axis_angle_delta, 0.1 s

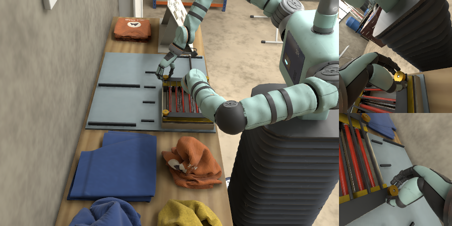R 525 -240 79, 0 -1 -100, 84 54 0, 28, tips 11 19 104, 20 59 105, 5 59 105. L 345 -3 80, -1 1 -100, 84 55 0, 28, tips 16 -20 105, 20 -60 106, 5 -60 105. Base. Camera 563 979 927, -4 -75 -66, -100 1 5

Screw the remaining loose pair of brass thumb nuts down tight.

right position: 0.0 0.0 0.1; rotation: 0.00 0.00 1.00 23.0; gripper: 2.8; thumb: 0.1 0.0 0.1; index: 0.0 0.0 0.0; middle: 0.0 0.0 0.0
left position: 0.1 0.2 0.0; rotation: -0.01 -0.01 1.00 23.0; gripper: 2.9; thumb: -0.1 0.1 0.0; index: 0.0 -0.1 0.0; middle: 0.0 0.0 0.0
base: 0.0 0.0 0.0
